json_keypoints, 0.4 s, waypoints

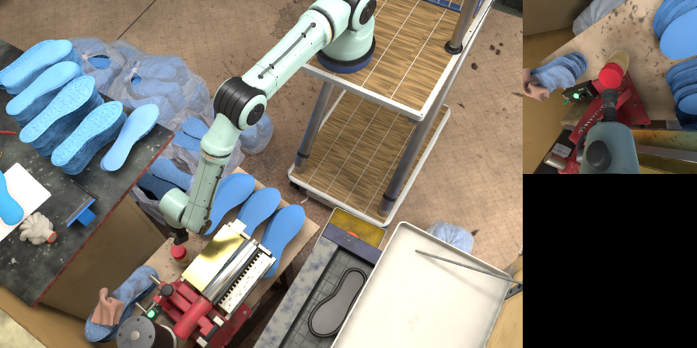R 959 -251 143, 30 -8 -95, -89 34 -31, 40. Camera 1135 333 1475, -34 -32 -88, -54 83 -10
{"arm": {"points": [923.5, -242.0, 256.9, 986.1, -261.4, 152.0, 932.9, -240.9, 133.5]}}

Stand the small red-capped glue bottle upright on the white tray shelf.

{"arm": {"points": [935.6, -244.7, 221.8, 980.4, -257.2, 110.8, 962.6, -250.4, 104.6]}}
